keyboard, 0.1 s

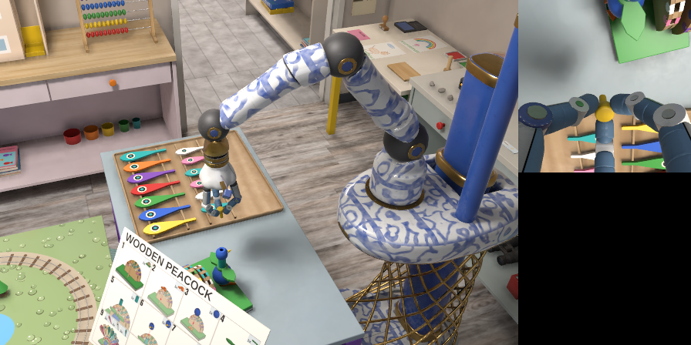R -81 962 1067, 3 100 -3, -98 4 20, 13, tips 0 -15 146, 12 7 146, -13 7 146. Base. Camera 1140, 1 62 78, 100 -2 0

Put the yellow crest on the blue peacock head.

> d2 r4 s26 q3 j2 x13
